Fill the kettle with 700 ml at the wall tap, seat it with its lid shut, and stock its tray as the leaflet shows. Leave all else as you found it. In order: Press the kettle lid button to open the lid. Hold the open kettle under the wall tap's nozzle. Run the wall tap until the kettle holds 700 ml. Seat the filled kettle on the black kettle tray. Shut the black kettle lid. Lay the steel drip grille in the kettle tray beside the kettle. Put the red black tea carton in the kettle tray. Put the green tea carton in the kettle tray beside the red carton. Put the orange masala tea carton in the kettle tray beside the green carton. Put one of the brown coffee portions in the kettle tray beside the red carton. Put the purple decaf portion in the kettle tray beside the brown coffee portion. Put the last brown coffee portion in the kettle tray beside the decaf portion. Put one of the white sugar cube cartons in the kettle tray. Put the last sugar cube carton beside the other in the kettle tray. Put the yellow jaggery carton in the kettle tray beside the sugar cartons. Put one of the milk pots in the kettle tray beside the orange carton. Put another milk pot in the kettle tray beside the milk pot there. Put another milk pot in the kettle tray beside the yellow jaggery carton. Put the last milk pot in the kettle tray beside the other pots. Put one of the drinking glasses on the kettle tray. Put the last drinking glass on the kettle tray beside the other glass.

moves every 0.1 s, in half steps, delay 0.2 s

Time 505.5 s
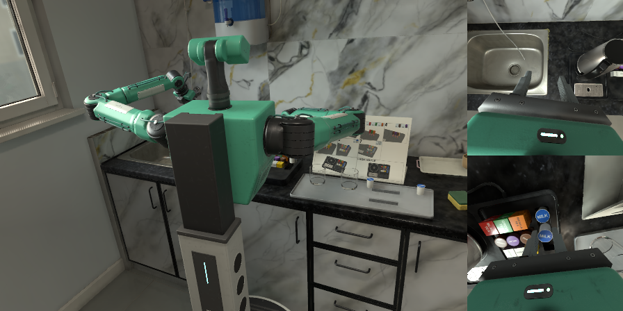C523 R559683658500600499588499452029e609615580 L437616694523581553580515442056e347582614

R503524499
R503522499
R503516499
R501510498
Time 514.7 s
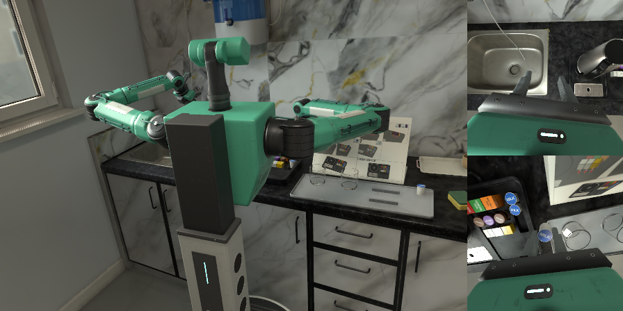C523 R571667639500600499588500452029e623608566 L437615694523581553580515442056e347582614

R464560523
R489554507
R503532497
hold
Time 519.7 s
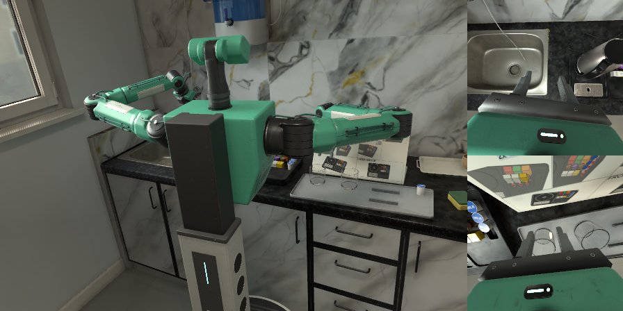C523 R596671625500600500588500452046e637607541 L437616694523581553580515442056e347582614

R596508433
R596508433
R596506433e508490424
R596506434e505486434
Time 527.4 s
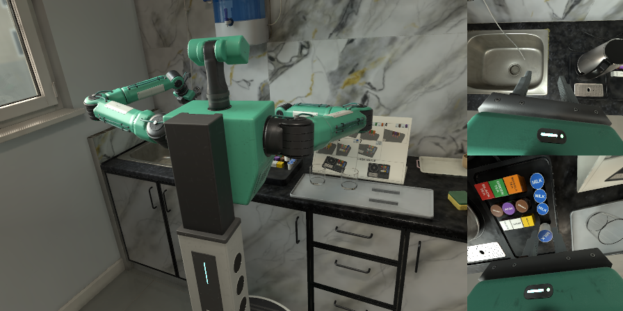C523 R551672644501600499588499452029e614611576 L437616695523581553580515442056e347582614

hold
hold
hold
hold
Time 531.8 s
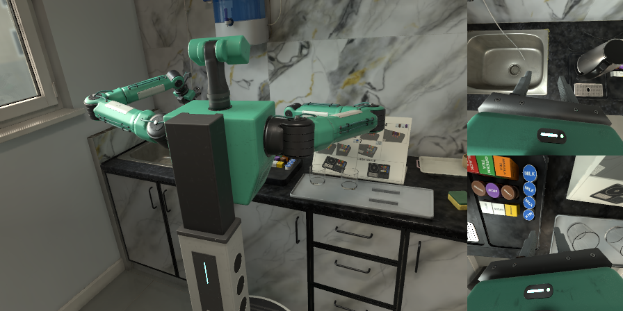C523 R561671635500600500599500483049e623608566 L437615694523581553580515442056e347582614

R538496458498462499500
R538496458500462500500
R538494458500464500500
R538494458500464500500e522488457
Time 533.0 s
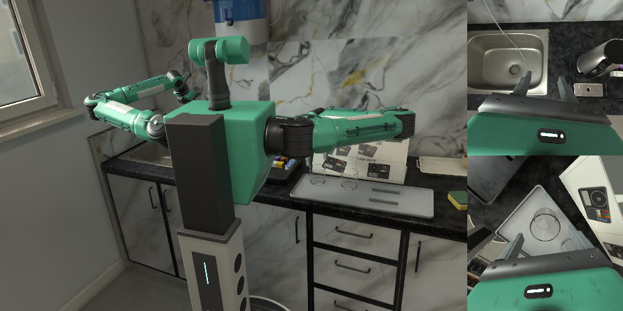C523 R581673614500600500586500552094e637607540 L438615694523581553580515442056e347582614

hold
hold
R501512498503500499500
R499528496
R499538496
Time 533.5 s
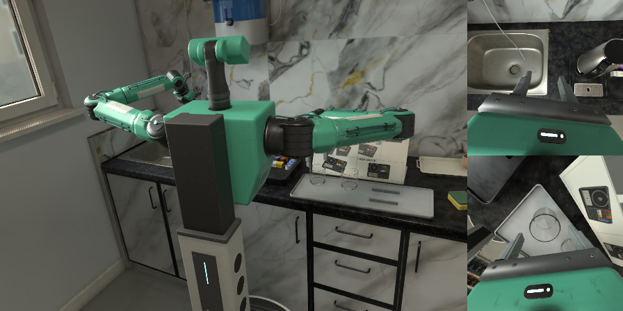C523 R581673614500600500585500552094e637607540 L437615694523581553580515442056e347582614

R501538498
R501534498
R499528497
R499516497
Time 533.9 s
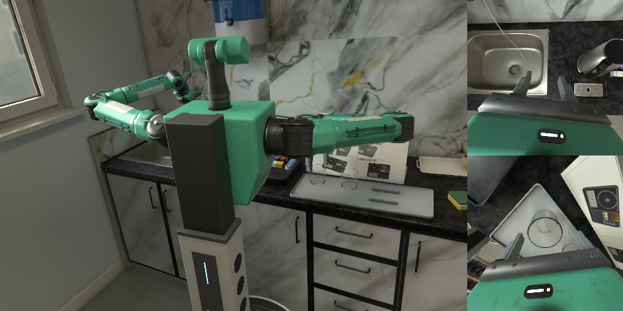C523 R581680614500600500585499552094e637610540 L437615694523581553580515442056e347582614

hold
hold
R501498498500500500474
hold
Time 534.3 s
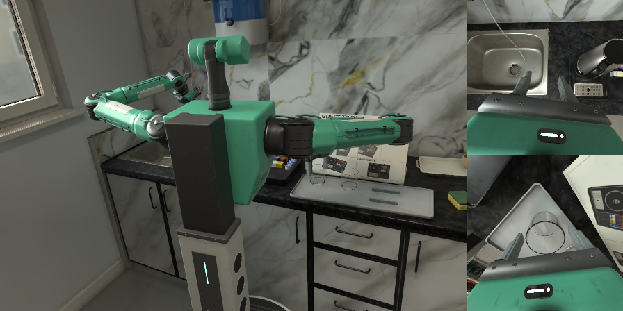C523 R581685614500600501585499552094e636612541 L437615694523581553580515442056e347582614

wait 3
R501498498500500500494
hold
hold
R499478497e501486503
R492460499500498500500e499480508
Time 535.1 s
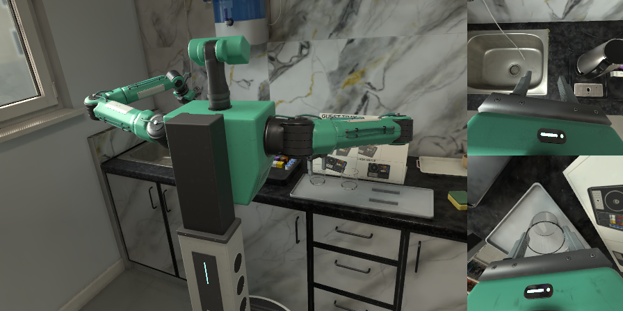C523 R581685614500600500585500552072e636612541 L437615694523581553580515442056e347582614

R464448511500490500500e491478531
R432450524500482500500e479484558
R409458533500478500500e465492581
R404470536500476500500e460494583
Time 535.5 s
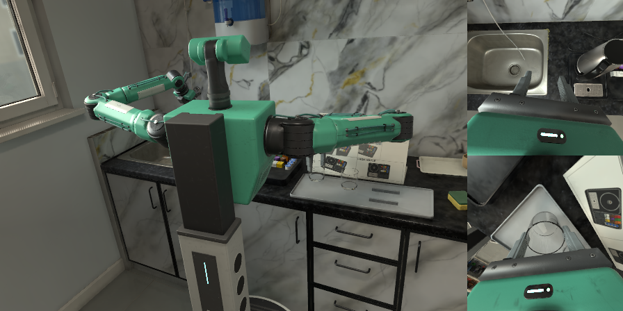C523 R579678615500600500584500554072e636609543 L438615694523581553580515442056e347582614

R403474533500476500500e453494585
R404474531502476501500e447494583
R401472533502476501500e443492582
R403474533500476500500
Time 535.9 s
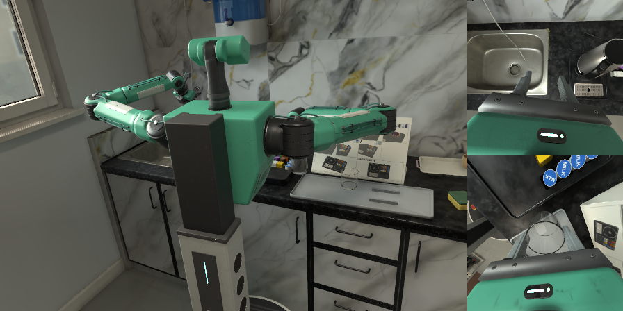C523 R562672621501600500575500566072e628607560 L437616695523581553580515442056e347582614

R403474533500474500500
R405476534500474500500
R410488532502476501500
R416504527501480503500
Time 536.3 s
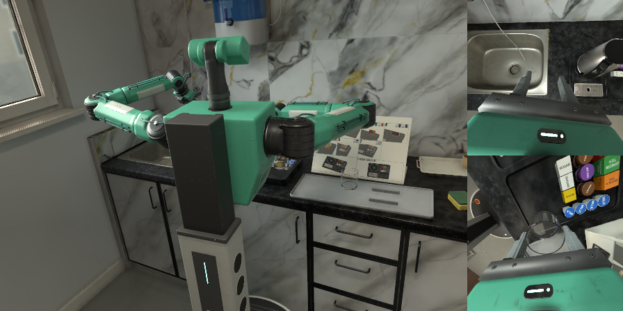C523 R541667629501600500562500578072e615606577 L437616694523581553580515442056e347582614

R448524515499488502500e454514534
R482536504500494500500e481518512
R503526499e495510502
R505508498
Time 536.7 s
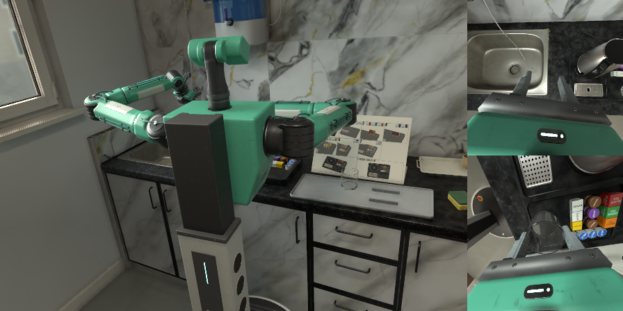C523 R523667636500600500549500587072e602607588 L437616694523581553580515442056e348582614

hold
hold
hold
R501498496
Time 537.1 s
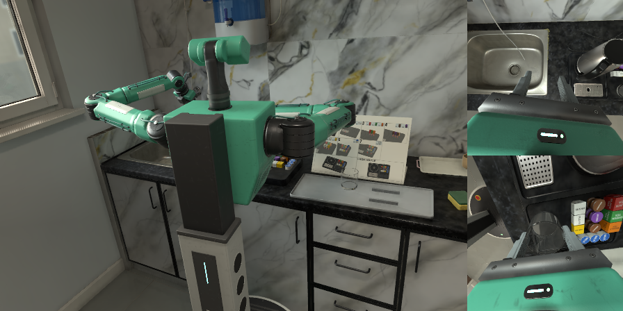C523 R522671636500600500548500588072e601608588 L438615694523581553580515442056e348582614

hold
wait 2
R498506499
R496514499
R494520498
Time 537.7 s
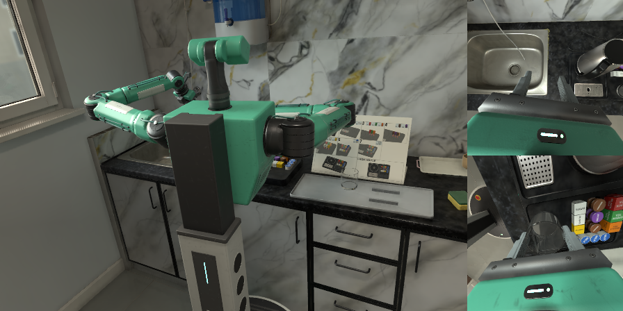C523 R522671636500600500548500588072e601608588 L437616694523581553580515442056e348582614

R496522499
R496520499
R499514497
R499506497
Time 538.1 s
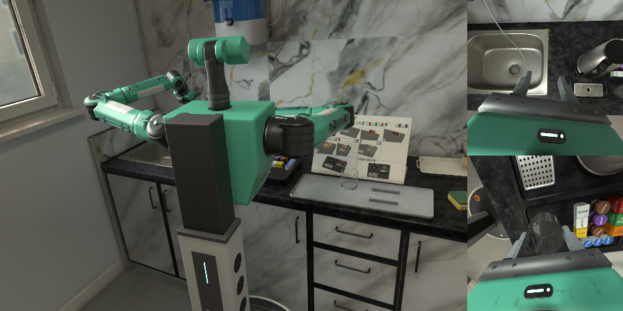C523 R521676636500600500548500588072e600611588 L437616694523581553580515442056e348582614

R501500498
hold
hold
hold
hold
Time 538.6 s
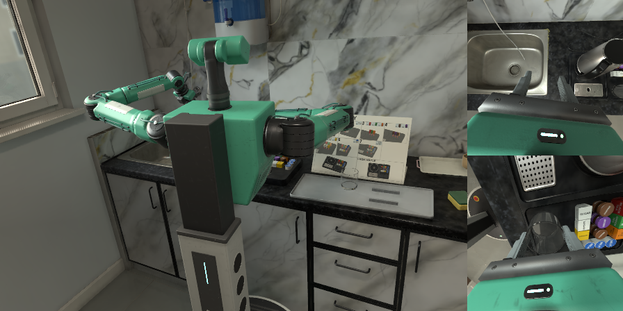C523 R521678636500600500548500588072e600612588 L437616694523581553580515442056e348582614

hold
hold
R501500498500500500510
R501500498500500500509
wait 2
R501486496
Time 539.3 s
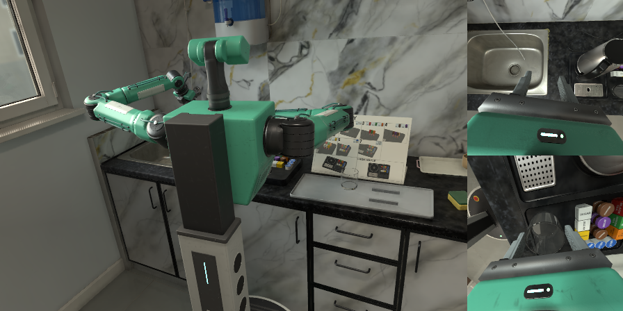C523 R521678636500600500548500588081e600612588 L437616694523581553580515442056e348582614

R501466496
R511444493
R529428485
R558438474
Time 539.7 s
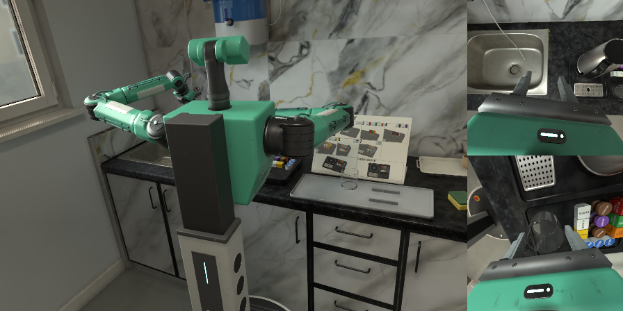C523 R521675636500600500548500588081e600611588 L437616694523581553580515442056e348582614

R584466462e566476447
R601492455500500500513
R603502454
R603506454
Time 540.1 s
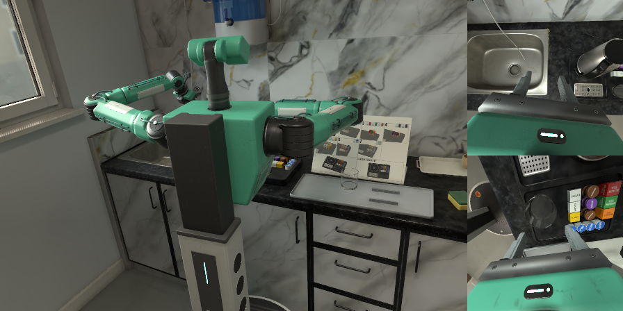C523 R532664632500600500548499588081e610604581 L437616694523581553580515442056e348582614

R603506454
R602506454e559498413
R602504454e553494411
R602504454e548494409
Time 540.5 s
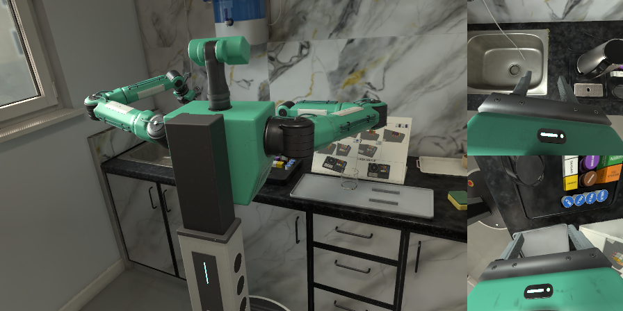C523 R551665624500600501548499588094e625604564 L437615694523581553580515442056e347582614

R603506454e542498407
R603506454e536498407
R603504454e532492405
R603504454
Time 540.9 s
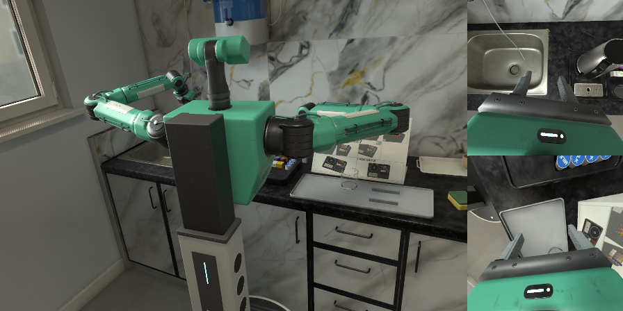C523 R574666614500600501548500588094e636603544 L437616694523581553580515442056e347582614

R601504455
R602506454
R602510454
R582518461
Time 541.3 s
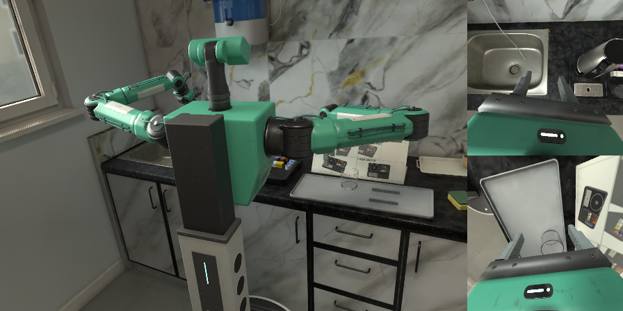C523 R596667605500600501548500588094e642602524 L437615694523581553580515442056e348583614

R550530478
R520530490
R505514498
hold
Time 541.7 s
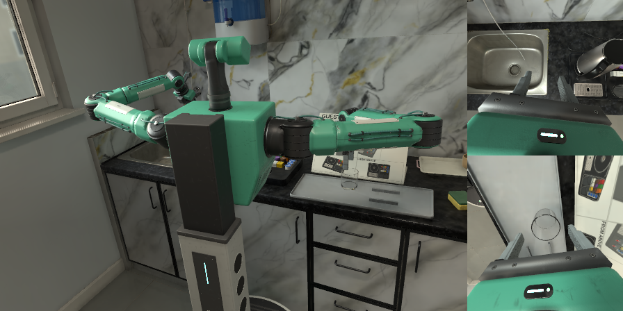C523 R612671597500600501548500588094e643603510 L438615694523581553580515442056e348582614

hold
hold
hold
hold
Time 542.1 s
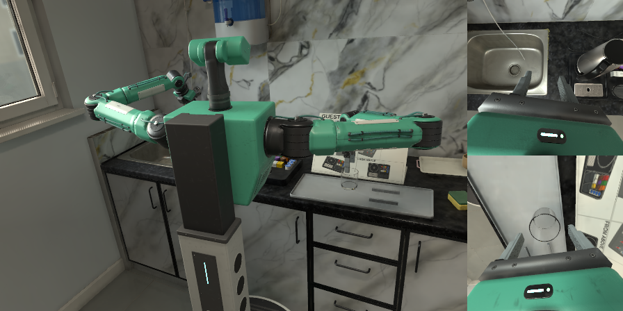C523 R613673597500600500548500588094e643604510 L438616694523581553580515442056e348582614

R498500499
hold
R498498499
hold
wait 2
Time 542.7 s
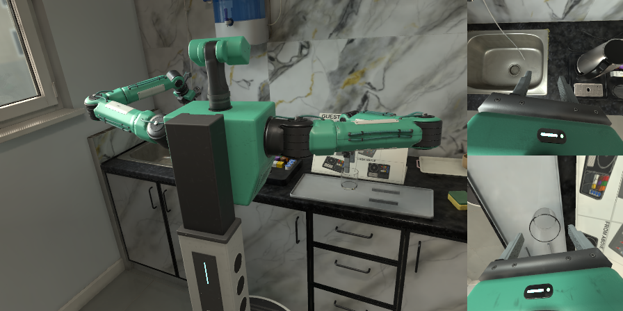C523 R613673597500600500548500588094e643604510 L438615694523581553580515442056e348582614

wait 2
R499514496498502499500
R499528496e500504506
R499538496e499506508
R501536498e499508508
R499534497e499510508
